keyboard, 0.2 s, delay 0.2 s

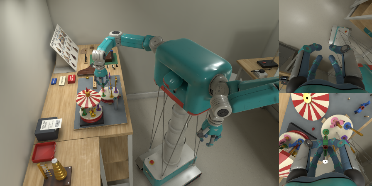R -238 845 1078, -1 100 -1, 100 1 3, 16, tips 0 -15 123, 15 0 123, 0 14 123, -16 0 123. L 321 755 562, 0 100 1, -100 0 6, 30, tips 0 22 123, 22 0 123, 0 -21 123, -22 0 123. Base. Camera 1010, 1 65 76, 100 -2 0

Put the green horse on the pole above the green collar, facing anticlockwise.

R> x15
